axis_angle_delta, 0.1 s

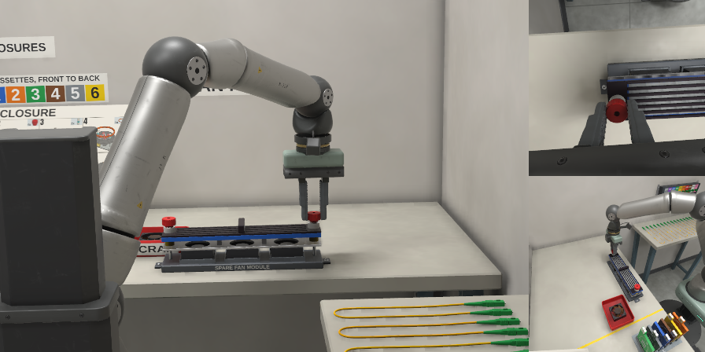R 463 -361 98, 0 0 -100, -3 100 0, 24. Camera -1164 -250 501, 98 -1 -20, -2 -100 -2

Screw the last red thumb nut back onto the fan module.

position: 0.1 -0.1 -0.1; rotation: 0.00 0.00 -1.00 27.5; gripper: 1.4
